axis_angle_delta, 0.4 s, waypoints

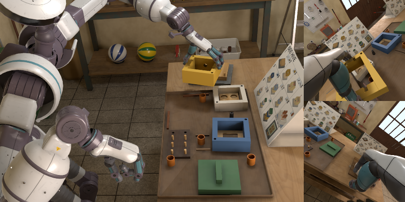R 392 -499 278, -1 0 -100, 99 -13 -1, 17, tips 21 32 154, 23 84 155, 9 55 93. L 729 257 195, 0 0 -100, -91 42 0, 119, tips 21 26 144, 30 -144 143, 6 -144 146. Base. Camera 516 -1236 1054, -3 82 -57, 99 -4 -10

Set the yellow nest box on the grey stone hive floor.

right position: 0.0 0.0 0.0; gripper: 1.8; thumb: 0.0 0.0 0.0; index: 0.0 0.0 0.0; middle: 0.0 0.0 0.0
left position: 1.1 2.6 0.4; rotation: 0.00 -0.01 1.00 17.0; thumb: 0.0 -2.4 0.7; index: 0.0 1.7 0.6; middle: 0.0 1.1 0.2
base: 0.0 0.0 0.0
